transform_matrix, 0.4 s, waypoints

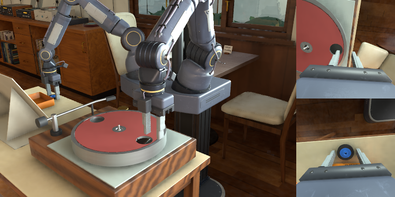R 341 -518 13, -1 0 -100, -1 100 0, 68. L 524 341 170, 0 0 -100, -1 100 0, 38. Base. Camera 1108 873 593, -68 -64 -37, -68 74 -3
right matrix: -1.000 -0.009 -0.005 0.341 -0.008 1.000 -0.002 -0.518 0.005 -0.002 -1.000 0.013; gripper: 0.068
left matrix: -1.000 -0.006 -0.005 0.524 -0.006 1.000 -0.002 0.341 0.005 -0.002 -1.000 0.170; gripper: 0.038
base: 0.000 0.000 0.000

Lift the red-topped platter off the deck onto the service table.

right matrix: -1.000 -0.008 -0.004 0.362 -0.008 1.000 -0.003 -0.455 0.004 -0.002 -1.000 0.151; gripper: 0.038
left matrix: -1.000 -0.006 -0.004 0.524 -0.006 1.000 -0.003 0.342 0.004 -0.003 -1.000 0.170
